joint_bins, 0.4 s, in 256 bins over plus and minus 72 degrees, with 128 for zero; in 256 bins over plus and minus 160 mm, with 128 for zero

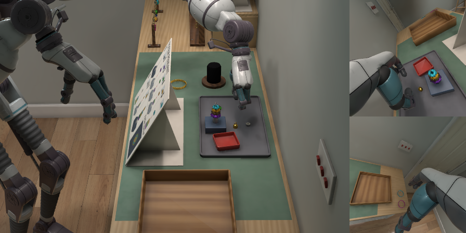R joints 104 58 -46 108 -113 97 -141, 729 -329 419, 0 0 -100, 100 0 0, 119, tips 21 -14 152, 30 130 154, 6 130 155. L joints 114 53 -99 79 108 -46 -31, 851 312 104, 1 1 -100, -66 75 0, 23, tips 24 -28 134, 25 -89 136, 9 -54 92. Torso joints 449. Base. Camera 1518 -1172 1150, -44 70 -56, 85 52 -2

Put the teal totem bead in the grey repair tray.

128 128 128 128 128 128 128 255 128 128 128 128 128 128 128 128 128 134 134 124 148 117 132 147 51 128 128 128 128 128 128 128 128 128 128 128 128 128
